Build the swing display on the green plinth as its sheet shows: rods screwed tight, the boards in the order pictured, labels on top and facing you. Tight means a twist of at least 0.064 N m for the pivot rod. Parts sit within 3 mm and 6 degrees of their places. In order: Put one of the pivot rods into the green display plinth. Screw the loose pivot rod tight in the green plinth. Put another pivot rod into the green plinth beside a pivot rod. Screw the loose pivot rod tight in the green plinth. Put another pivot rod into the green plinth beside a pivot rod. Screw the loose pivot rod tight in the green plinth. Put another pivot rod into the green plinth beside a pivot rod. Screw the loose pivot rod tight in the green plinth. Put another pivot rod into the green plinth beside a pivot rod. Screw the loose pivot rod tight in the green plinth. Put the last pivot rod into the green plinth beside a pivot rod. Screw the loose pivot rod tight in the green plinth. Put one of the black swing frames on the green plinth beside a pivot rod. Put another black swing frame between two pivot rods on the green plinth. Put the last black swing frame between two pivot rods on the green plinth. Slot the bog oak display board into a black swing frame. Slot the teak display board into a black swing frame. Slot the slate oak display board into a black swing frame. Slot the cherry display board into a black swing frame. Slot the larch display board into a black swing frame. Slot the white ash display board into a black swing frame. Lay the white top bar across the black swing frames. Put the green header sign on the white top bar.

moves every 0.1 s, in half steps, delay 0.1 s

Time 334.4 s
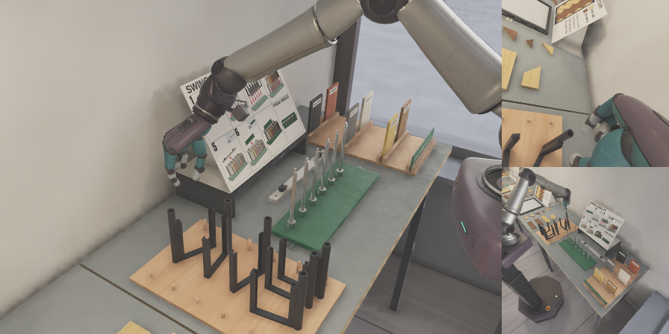C532 R464641457499600499415499447017t515524624i516569626m506543574r490540566l478539560e552544442

R470552483
R491534495
hold
hold
hold
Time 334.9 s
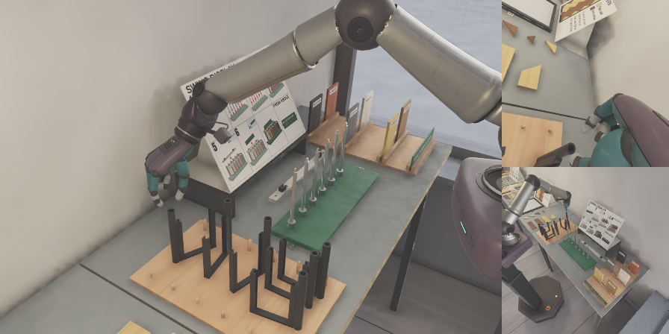C532 R459649454499600499416498446017t515524624i516569626m506543574r490540566l478539560e549550442

R502510501
R504522501
R504538501
R504548501
R504546501
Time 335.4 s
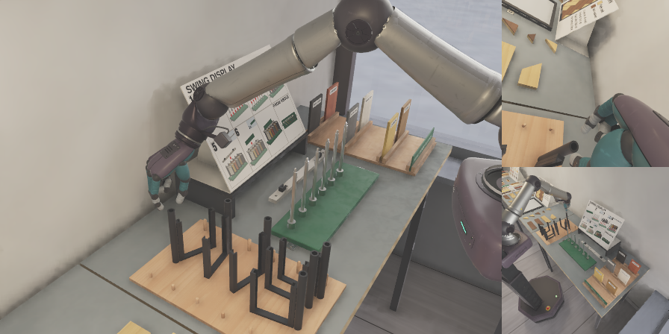C532 R459654454499600499416498446017t515524624i516569626m506543574r490540566l478539560e547553443

R502536501
R502522501
hold
hold
Rt500505500i500493499
